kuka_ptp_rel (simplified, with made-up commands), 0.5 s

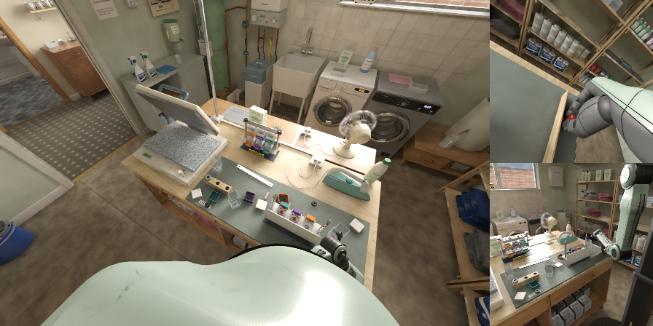R joints 26 -5 101 -36 -84 73, 391 -275 42, -1 -1 -100, -14 -99 1, 0, tips 20 42 149, 22 69 151, 8 52 89, -13 48 80. Torso joints 830. Base. Camera 95 40 944, 54 33 -78, 53 -85 0

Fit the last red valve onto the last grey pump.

PTP_REL {A1 0.02, A2 0.00, A3 1.21, A4 0.07, A5 -0.97, A6 -0.73}
GRIP(0.1)
SET_thumb({thumb_x 2.5, thumb_y 16.2, thumb_z -5.9})
SET_index({index_x 3.2, index_y -13.5, index_z -5.9})
SET_middle({middle_x 0.0, middle_y 0.1, middle_z -7.4})
SET_ring({ring_x 0.0, ring_y 0.1, ring_z -5.6})
